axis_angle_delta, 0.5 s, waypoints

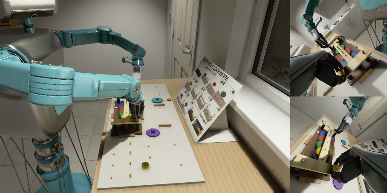R 488 -134 93, 0 -1 -100, 40 92 -1, 19, tips 15 29 124, 25 63 126, 6 63 125. L 487 137 94, 0 0 -100, 6 100 0, 20, tips 15 -29 124, 24 -64 126, 6 -64 124. Base. Camera 480 -863 564, 5 89 -45, 100 -6 -1

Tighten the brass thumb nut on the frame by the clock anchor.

right position: 0.0 0.1 0.0; rotation: 0.00 -0.01 -1.00 34.9; gripper: 0.4; thumb: 0.2 1.6 -0.5; index: -0.2 -1.1 -0.4; middle: 0.0 -0.5 -0.2
left position: 0.0 0.0 0.0; rotation: 0.00 0.00 -1.00 34.8; gripper: 0.4; thumb: 0.1 -1.2 -0.4; index: -0.1 0.8 -0.2; middle: 0.0 0.2 -0.1
